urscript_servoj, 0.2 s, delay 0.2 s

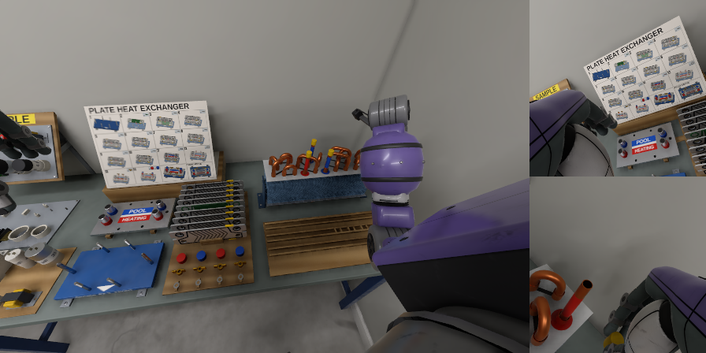R joints 31 28 31 107 -20 -116 46, 328 -563 232, -1 -1 -100, -9 -100 1, 8, tips 15 34 124, 24 56 125, 6 58 125, -10 44 55. L joints 125 58 -82 127 -99 91 -111, 409 168 444, 0 0 -100, -100 0 0, 96, tips 15 12 123, 21 -106 124, 4 -106 125, -13 -107 122. Torso joints 517. Base. Head -27 44. Camera 103 -37 609, 64 -33 -70, -46 -89 0
servoj([0.5352, 0.4970, 0.5441, 1.8722, -0.3557, -2.0188, 0.7950]) # right
rq_move(235) # right
set_thumb([0.015, 0.034, 0.124]) # right
set_index([0.024, 0.056, 0.125]) # right
set_middle([0.006, 0.058, 0.125]) # right
set_ring([-0.010, 0.044, 0.055]) # right
servoj([2.1833, 1.0064, -1.4341, 2.2176, -1.7277, 1.5877, -1.9407]) # left
rq_move(0) # left
set_thumb([0.015, 0.012, 0.123]) # left
set_index([0.021, -0.106, 0.124]) # left
set_middle([0.004, -0.106, 0.125]) # left
set_ring([-0.013, -0.107, 0.122]) # left
set_torso([0.517])
set_base([0.000, 0.000, 0.0000])
set_head([-0.4724, 0.7693])

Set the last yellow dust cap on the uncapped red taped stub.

servoj([0.8572, 0.4420, 0.5394, 1.6405, -0.5870, -1.9120, 0.6290]) # right
rq_move(255) # right
set_thumb([0.017, 0.047, 0.120]) # right
set_index([0.022, 0.049, 0.123]) # right
set_middle([0.005, 0.053, 0.122]) # right
set_ring([-0.010, 0.043, 0.056]) # right
servoj([2.1820, 1.0061, -1.4347, 2.2191, -1.7276, 1.5870, -1.9388]) # left
set_base([0.000, 0.000, 0.0001])
